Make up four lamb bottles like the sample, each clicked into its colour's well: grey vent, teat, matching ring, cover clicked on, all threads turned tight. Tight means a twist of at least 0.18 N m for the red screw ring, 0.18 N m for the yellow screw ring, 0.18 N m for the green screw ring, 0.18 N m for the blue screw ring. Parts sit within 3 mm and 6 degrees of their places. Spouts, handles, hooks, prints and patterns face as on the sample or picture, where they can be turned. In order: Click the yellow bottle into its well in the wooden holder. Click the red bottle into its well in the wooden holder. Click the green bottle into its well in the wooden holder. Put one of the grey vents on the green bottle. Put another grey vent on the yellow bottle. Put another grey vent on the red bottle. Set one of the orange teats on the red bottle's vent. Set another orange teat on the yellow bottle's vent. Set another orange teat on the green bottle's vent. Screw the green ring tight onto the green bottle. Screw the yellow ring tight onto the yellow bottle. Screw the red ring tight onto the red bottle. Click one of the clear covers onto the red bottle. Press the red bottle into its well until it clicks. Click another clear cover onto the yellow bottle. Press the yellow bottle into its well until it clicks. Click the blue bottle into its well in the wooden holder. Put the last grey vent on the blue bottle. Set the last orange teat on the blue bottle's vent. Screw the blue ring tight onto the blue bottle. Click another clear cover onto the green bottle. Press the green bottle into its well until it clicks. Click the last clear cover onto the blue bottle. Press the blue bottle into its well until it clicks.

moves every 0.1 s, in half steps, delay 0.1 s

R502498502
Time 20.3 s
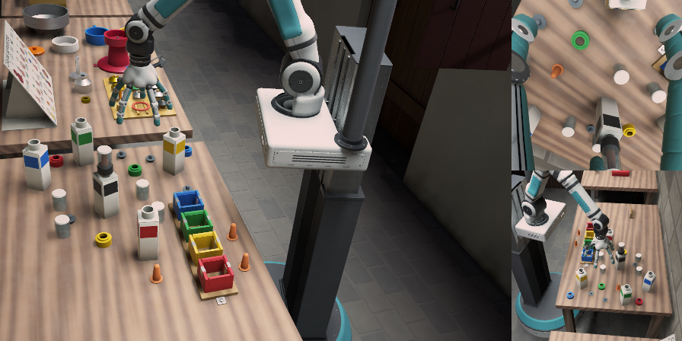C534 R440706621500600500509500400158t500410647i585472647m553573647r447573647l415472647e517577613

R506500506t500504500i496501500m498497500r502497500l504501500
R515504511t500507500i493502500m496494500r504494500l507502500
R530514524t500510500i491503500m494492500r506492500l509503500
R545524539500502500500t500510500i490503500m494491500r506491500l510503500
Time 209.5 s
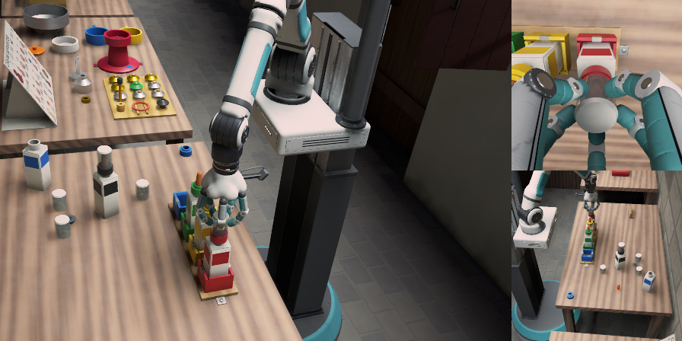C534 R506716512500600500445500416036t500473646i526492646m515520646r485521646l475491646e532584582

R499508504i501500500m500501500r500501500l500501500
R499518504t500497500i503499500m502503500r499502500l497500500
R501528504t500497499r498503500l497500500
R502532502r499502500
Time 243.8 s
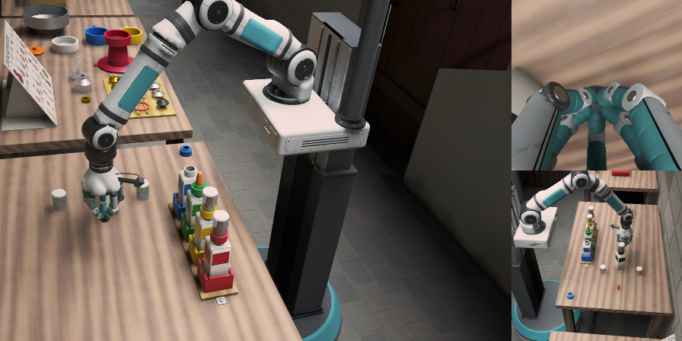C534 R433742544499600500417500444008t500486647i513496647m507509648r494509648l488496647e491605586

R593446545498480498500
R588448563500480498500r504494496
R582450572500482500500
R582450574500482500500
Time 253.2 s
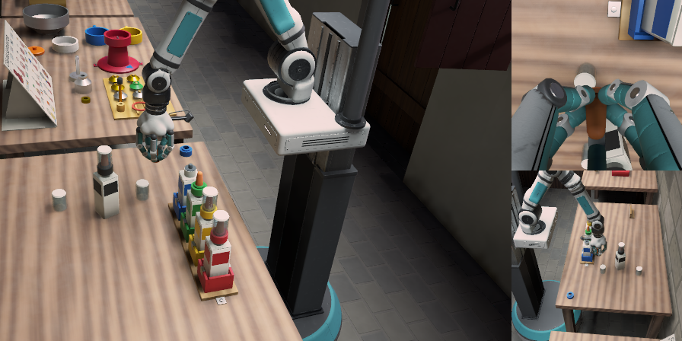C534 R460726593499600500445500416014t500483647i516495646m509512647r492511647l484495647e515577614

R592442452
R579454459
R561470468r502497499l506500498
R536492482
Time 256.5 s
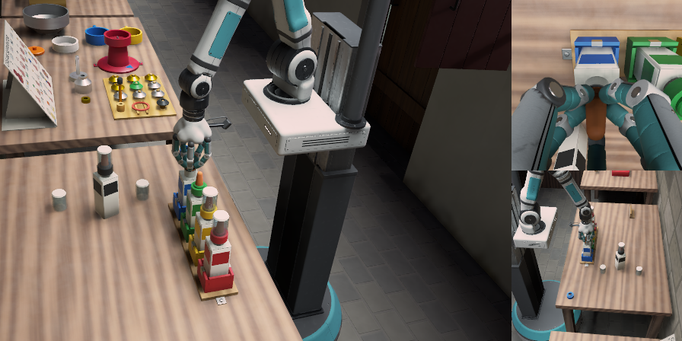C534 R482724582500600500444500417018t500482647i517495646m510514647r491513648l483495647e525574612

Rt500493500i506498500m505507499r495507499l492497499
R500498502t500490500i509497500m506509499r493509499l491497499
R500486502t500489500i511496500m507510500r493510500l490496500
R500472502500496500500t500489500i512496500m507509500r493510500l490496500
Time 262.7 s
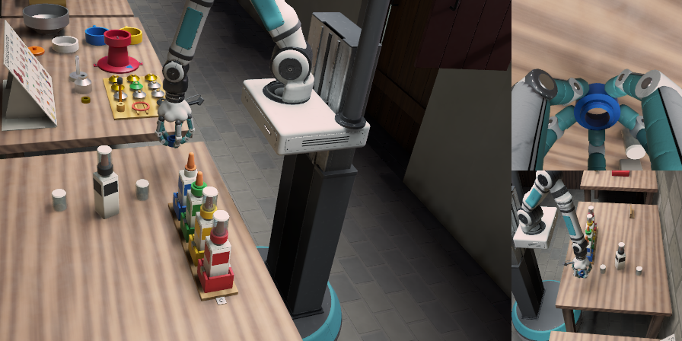C534 R464736631500600500498500400038t500474646i525492646m517522647r484522646l475492646e503581631

R519436418498418500500
R527436418498418500500
R533438419498418500500
R533438421498418500500
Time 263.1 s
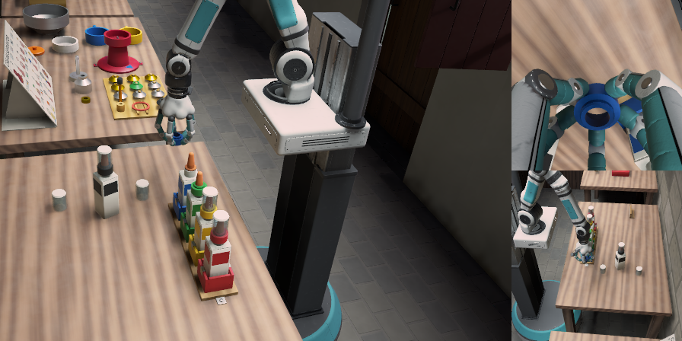C534 R470722613500600501557501418038t500474646i525492646m517522647r484522646l475492646e520574623

R533436421498418500500
R533436419498420500500
R531438418498420500500
R530440422498420498500
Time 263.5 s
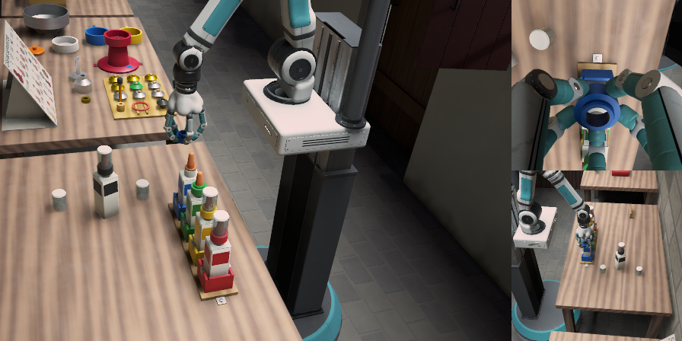C534 R477709595499600501594501467038t500474646i525492646m517522647r484522646l475492646e537570623

R527448432498426498500
R521464441498432500500i481507490m484482488l520507490
R516494456498436500500
R511518472498438498500
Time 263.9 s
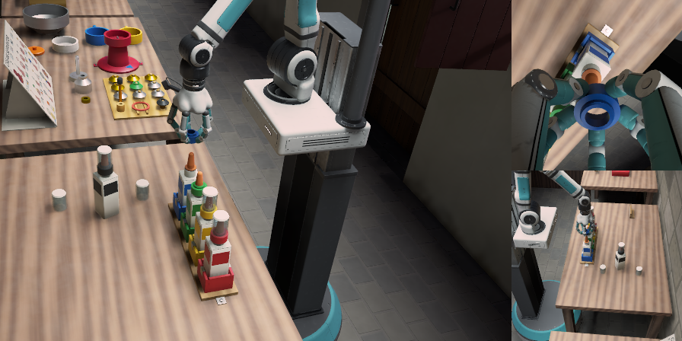C534 R482704583500600500598500519038t500474646i525492646m516522647r484522646l475492646e542569624

R504526487498454498500
R500524498498474500500
hold
R501502504500498500500
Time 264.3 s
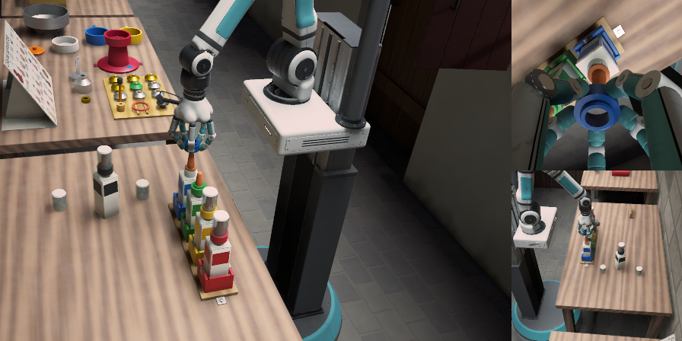C534 R482708581500600500593500536038t500474646i525492646m516522647r483522646l475492646e538570621

hold
R500500502
hold
R499508504
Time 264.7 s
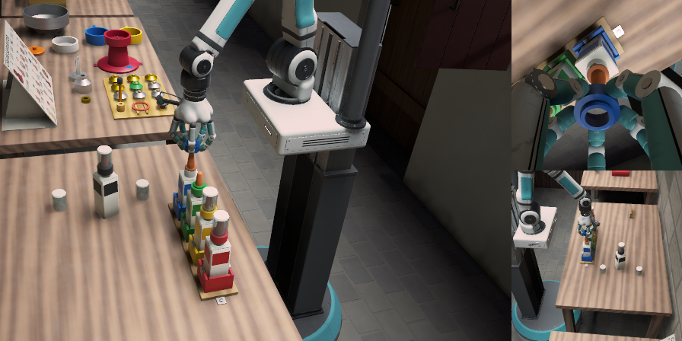C534 R482708581500600500593500536038t500474646i525492646m516522647r483522646l475492646e538570621

R499518504
R499534504
R499548504
R499552504
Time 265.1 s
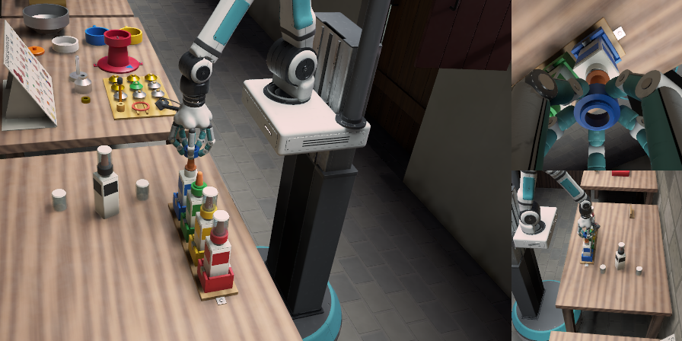C534 R482716582500600500593500536038t500474646i525492646m516522647r483522646l475492646e532571616

R499550504
R502540502
R502528502
R502518502
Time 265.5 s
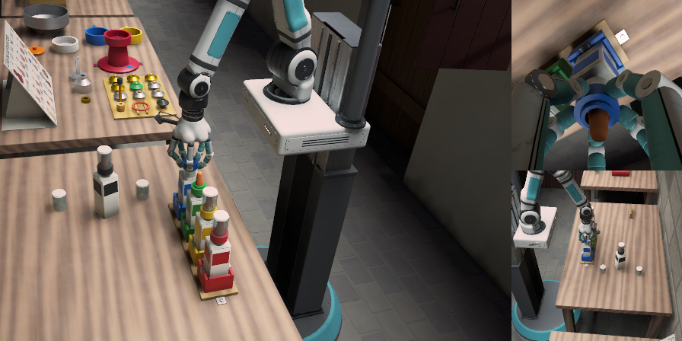C534 R482725582500600500593500536038t500474646i525492646m516522647r483522646l475492646e524574611

R500514502498504502500
R500508502498526502500m485481488r515482489l520508490
R500504502500554500500
R500504502500580500500
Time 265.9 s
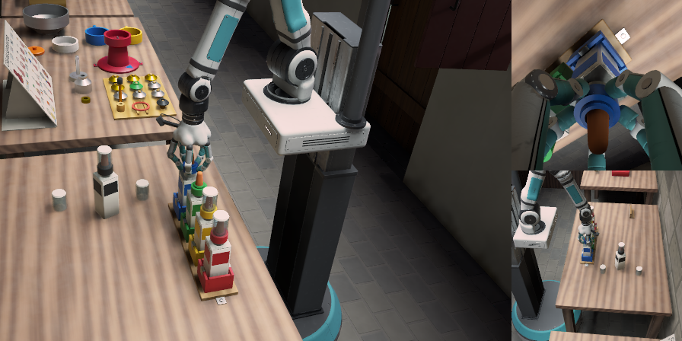C534 R482726582500600500600500509038t500474646i525492646m516522647r484523646l475493646e523575610

R501504504500596500500
R501504504500602500500
R502504502500604500500
R502504502500604500500
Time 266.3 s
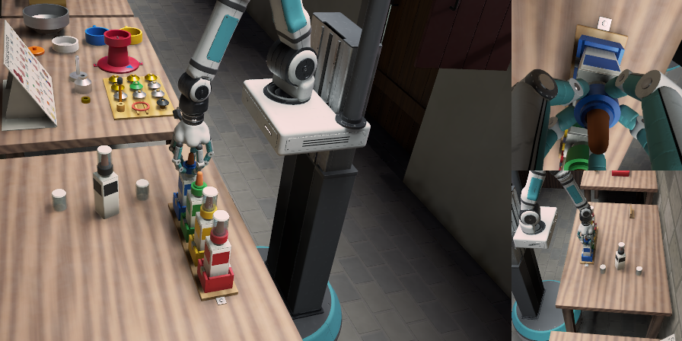C534 R482726582500600500578500437038t500474646i525492646m517522647r484523646l475493646e523575610

R502504502500604500500
R502504502500604500500
R502504502500604500500i481508490m483482488r514482489l520507490
R502504502500604500500
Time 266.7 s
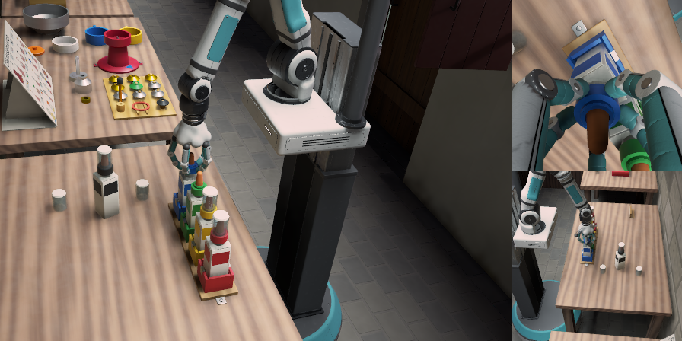C534 R482727582500600500521500402038t500474646i525492646m517522647r484523646l475493646e523575610

R502504502500604500500
R502504502500604500500
R502504500500604500500
R502504500500602500500
